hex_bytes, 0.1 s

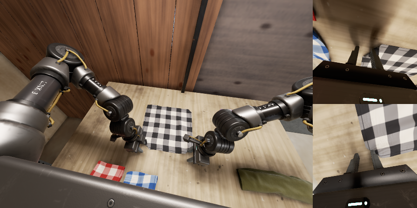R 164 607 174, -26 96 6, 18 -1 98, 34. L -75 607 218, 26 97 -3, 18 -2 98, 34. Base. Camera 1447, 0 77 64, 100 0 0

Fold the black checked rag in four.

7EF7CF7FB8097D3803AFE81A7C57FF80482E7FFB14800800800
